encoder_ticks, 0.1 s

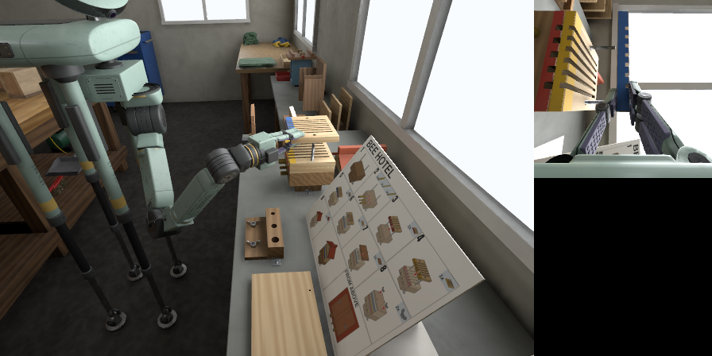R joints 81 38 -38 116 -83 68 -122, 713 -199 212, 83 56 1, 0 0 100, 17. Torso joints 593. Base. Camera 598 -927 568, 3 83 -56, 100 -5 -2
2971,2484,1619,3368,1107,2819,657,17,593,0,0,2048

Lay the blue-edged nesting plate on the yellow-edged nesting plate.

2972,2470,1616,3368,1106,2819,644,0,593,0,0,2048
